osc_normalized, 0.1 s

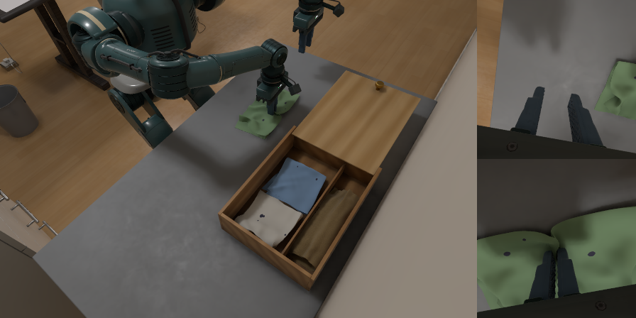R 444 47 14, 1 0 -100, 8 -100 0, 5. L 420 266 114, -1 0 -100, 6 -100 0, 32. Base. Camera 841 -560 739, -40 43 -80, 79 62 -6

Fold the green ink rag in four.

[-0.001, 0.000, 0.025, 0.000, 0.000, 0.000, 0.97, 0.000, 0.000, 0.000, 0.000, 0.000, 0.000, 0.42, 0.000, 0.000, 0.000]
